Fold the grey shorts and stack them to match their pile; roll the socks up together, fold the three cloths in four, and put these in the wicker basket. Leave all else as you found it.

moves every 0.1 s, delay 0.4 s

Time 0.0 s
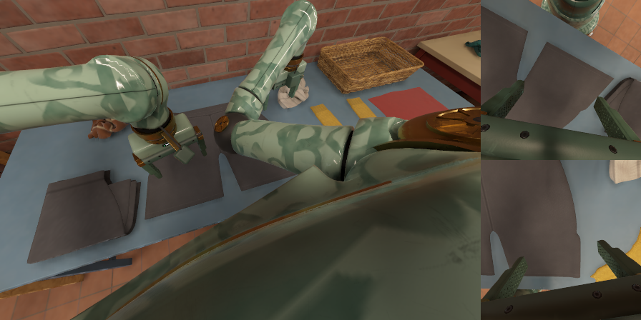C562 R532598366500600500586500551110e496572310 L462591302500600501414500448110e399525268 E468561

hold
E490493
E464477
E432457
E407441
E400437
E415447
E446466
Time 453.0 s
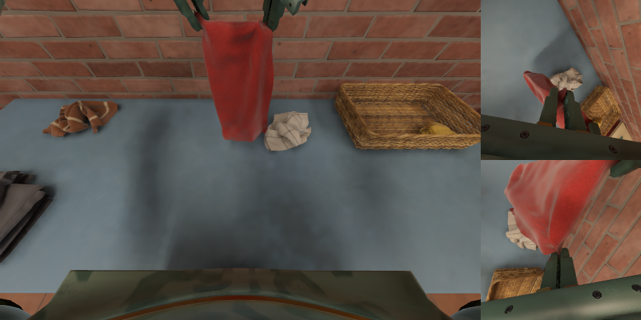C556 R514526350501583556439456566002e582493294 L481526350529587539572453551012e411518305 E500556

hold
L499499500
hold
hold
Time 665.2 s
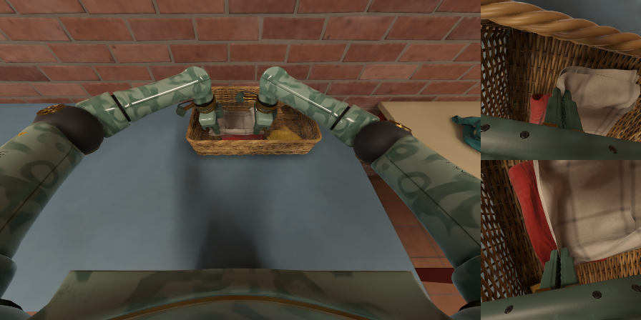C556 R515615365485598510501490599004e571562305 L478615366514598510500489599004e420554308 E500556

hold
hold
R500500500500500500512 L500499500500500500512
hold
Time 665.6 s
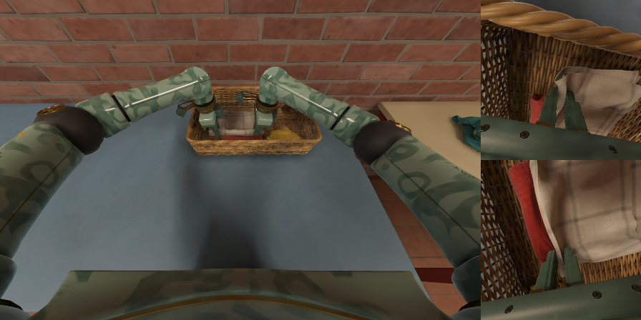C556 R515615365485598510500490599013e571562305 L478615366514598510500489599013e420554308 E500556

R500499499
hold
R500499500500500500513 L500499499500500500513
hold
hold
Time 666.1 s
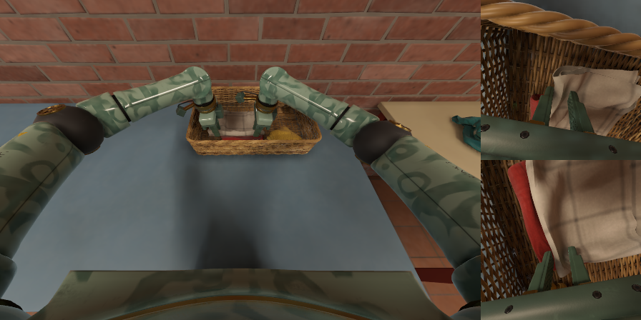C556 R515615366485598510501490599025e570562305 L478615366514598510500490599025e420554308 E500556

R500499499
R500499499500500500512 L500500500500500500513
hold
hold
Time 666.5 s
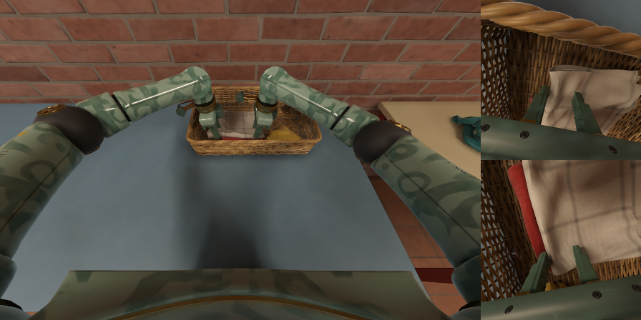C556 R515615366485598510500490599038e570562305 L478615366514599510500490599038e420554308 E500556

L500499499
hold
hold
hold
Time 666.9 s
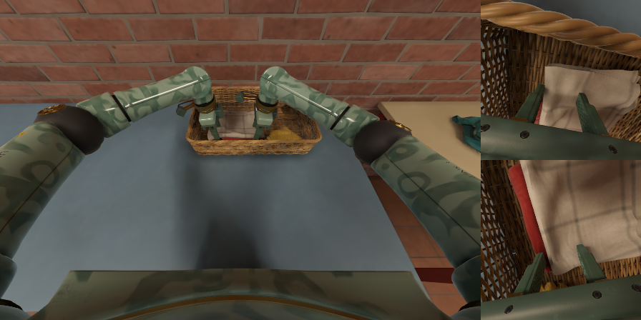C556 R515615366485598510500490599050e570562305 L478615366514599510500490599051e420554308 E500556

hold
R500488498 L500487498
R500476497 L500476497
R502472496 L499473496
R502476494 L499476494
R502478493 L498478493e492484500
R503479492 L497479492
R505478492 L496477491
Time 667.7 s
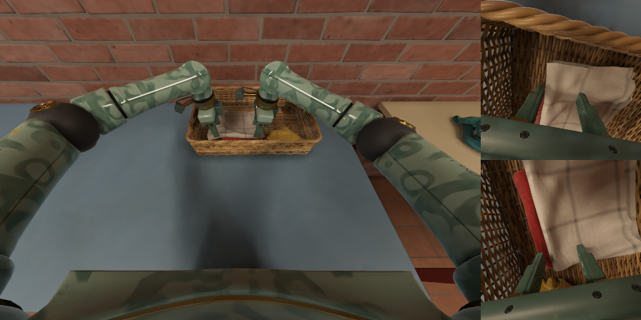C556 R515608365485598510501490599050e573559306 L478608365514598510500489599051e418550309 E500556

R507478491 L496477491
R509477491500500499500 L495477491
R511476490 L494476490
R513476489 L493475489
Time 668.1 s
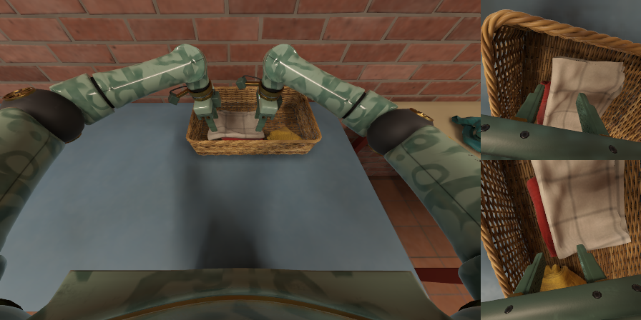C556 R516599362485598510501490599050e576555306 L477599362514598510500489599051e414545308 E500556

R516475489 L492475489
R518475489 L491475488
R517477489 L491477488
R511485492 L494485492
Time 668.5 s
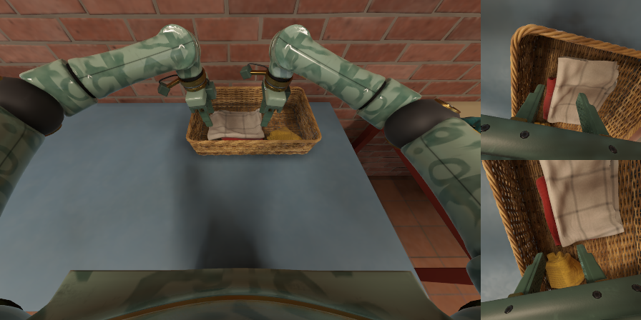C556 R521589358486598511501489599050e583549306 L474589358514598511500489599051e409539307 E500556

hold
hold
L500500500
hold
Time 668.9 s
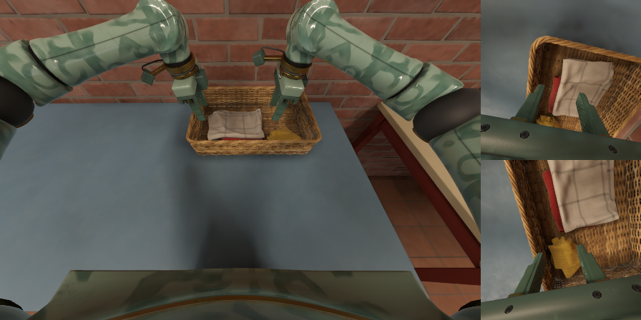C556 R527580354486598511501489599050e589544304 L471580354514598511500489599051e405534305 E500556

B500502500
B500504500
B500508500
B500511501
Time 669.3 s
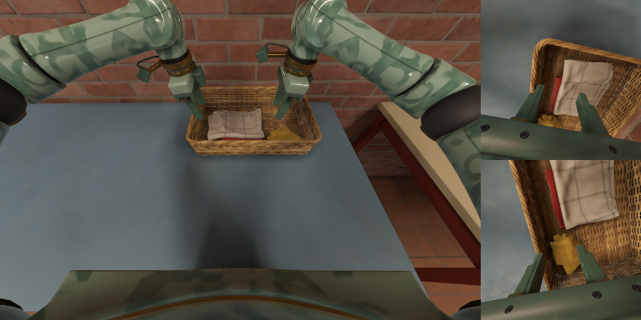C556 R528579353486598510501490599050e590543303 L470579353514598510500490599051e404533305 E500556

B500514501
B500517500
B500521500
B500524501
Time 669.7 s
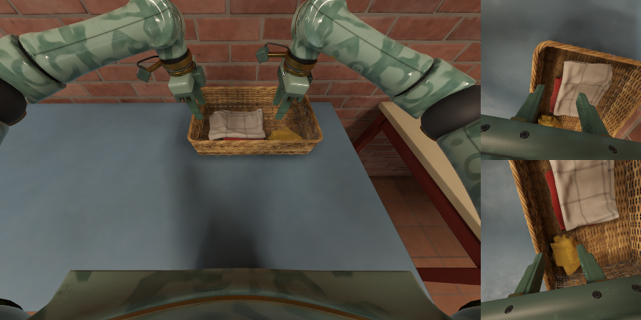C556 R528579353486598510501490599050e590543304 L470579353514599510500490599051e404533305 E500556

B500526501
B500529500
B499532500
B499535501
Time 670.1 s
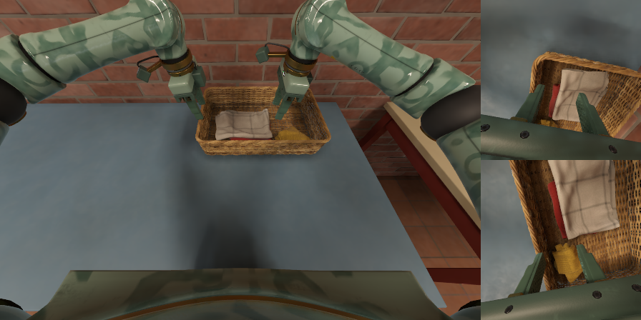C556 R528579353486598510501490599050e590543304 L470579353514599510500490599051e404533305 E500556

B500538501
B500541501
B500544501
B500546501
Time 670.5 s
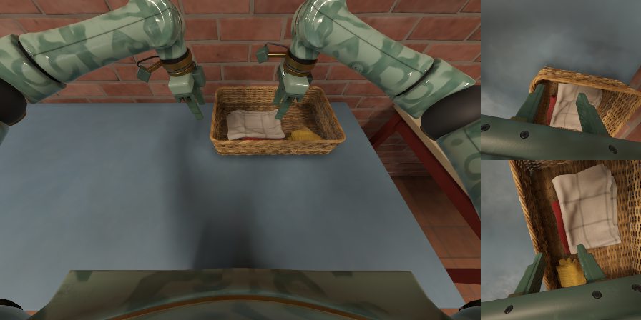C556 R528579353486598510501490599050e590543303 L470579353514599510500490599051e404533305 E500556

B500548502
B499551502
B499553501
B500554501
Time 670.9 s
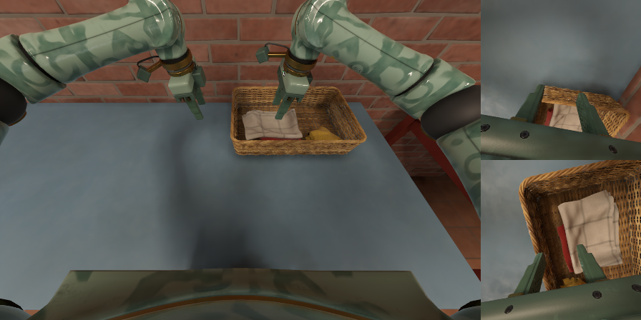C556 R528579353486598510501490599050e590543303 L470579353514599510500490599051e404533305 E500556

B500557501
B500559502
B499561502
B499562502
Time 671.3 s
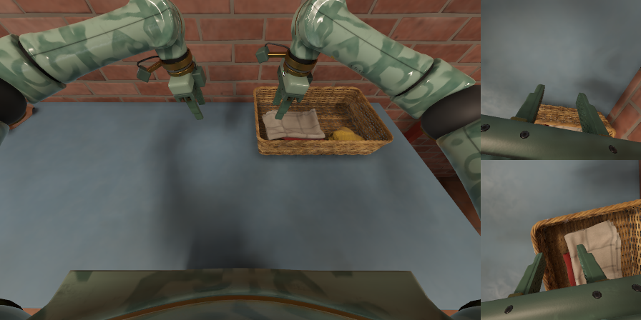C556 R528579353486598510501490599050e587543304 L470579353514598510500490599051e401533305 E500556

B500563501
B500565501
B500565502
B499566502
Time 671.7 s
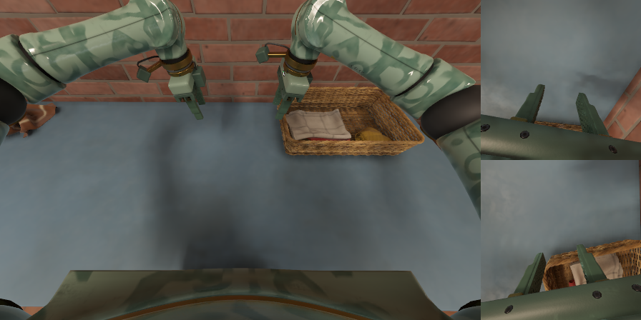C556 R528579353486598510501490599050e590543304 L470579353514599510500490599051e404533305 E500556

B499568502
B499568501
B500570501
B500570502
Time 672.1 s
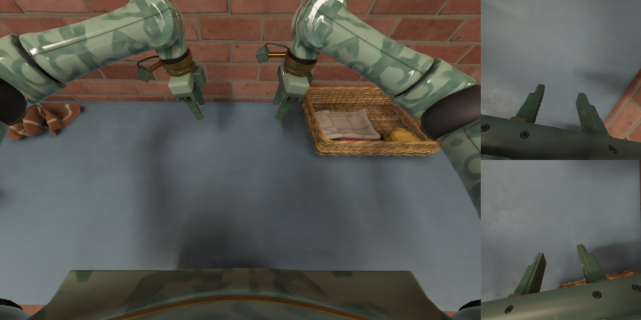C556 R528579353486598510501490599050e590543303 L470579353514599510500490599051e404533305 E500556

B500571502
B499570502
B499570502
B499570502
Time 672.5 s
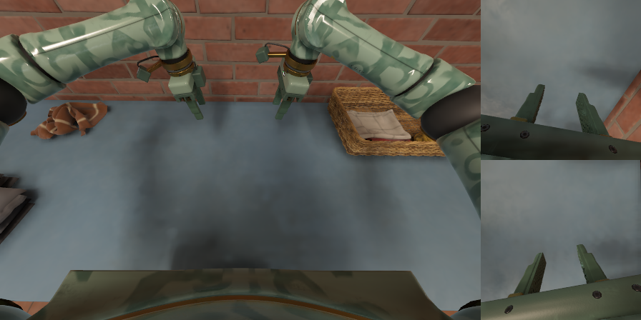C556 R528579353486598510501490599050e590543304 L470579353514599510500490599051e404533305 E500556

B500569502
B500568502
B500569501
B499567501
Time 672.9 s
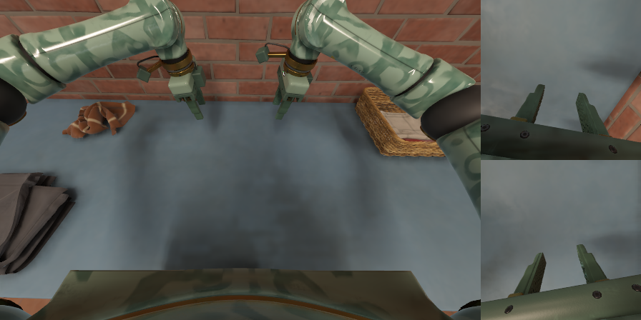C556 R528579353486598510501490599050e590543304 L470579353514599510500490599051e404533305 E500556

B499567502
B500566502
B500564501
B500563501
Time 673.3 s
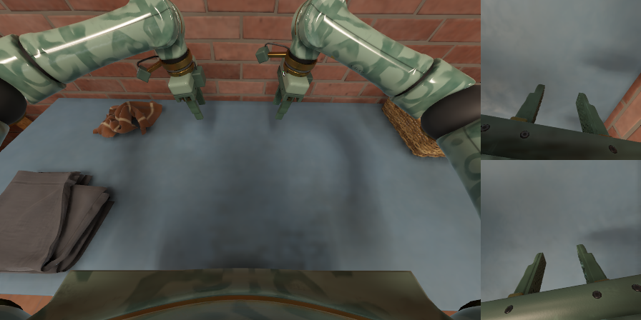C556 R528579353486598510501490599050e590543304 L470579353514599510500490599051e404533305 E500556

B499563502
B499561502
B499559502
B500557501
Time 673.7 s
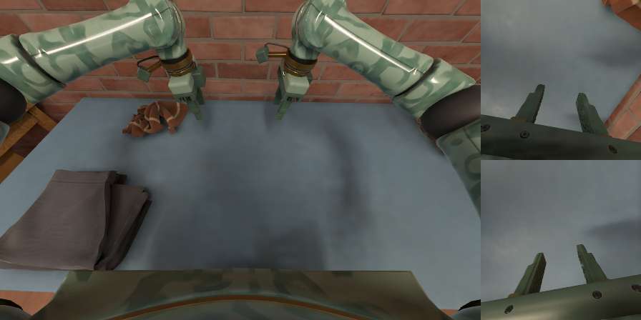C556 R528579353486599510501490599050e587543304 L470579353514599510500490599051e401533305 E500556

B500556501
B500553501
B500550502
B500548501
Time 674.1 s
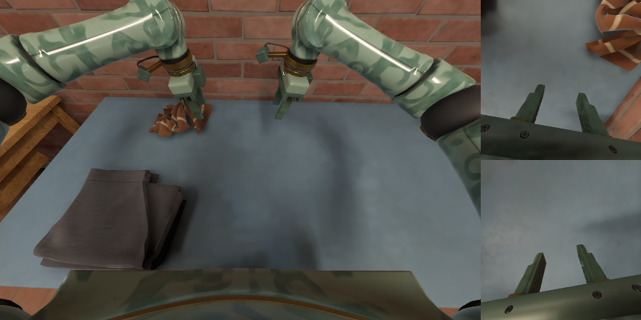C556 R528579353486599510501490599050e591543304 L470579353514598510500490599051e405533305 E500556

B499546501
B499544501
B500542501
B500539501
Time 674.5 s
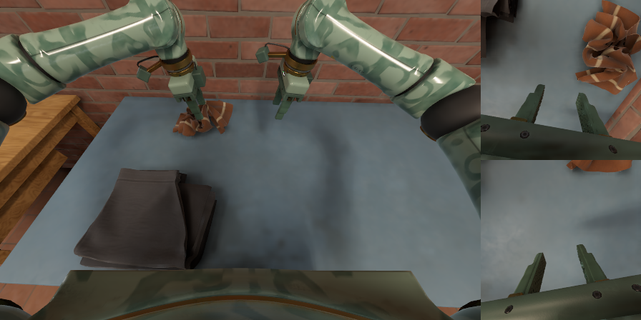C556 R528579353486599510501490599050e590543304 L470579353514598510500490599051e405533305 E500556

B500536501
B500532501
B500529501
B500527501
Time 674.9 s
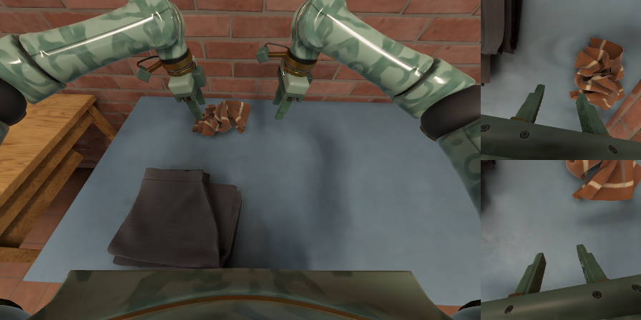C556 R528579353486598510501490599050e590543304 L470579353514598510500490599051e405533305 E500556

B500525500
B500521500
B499517501
B499515501
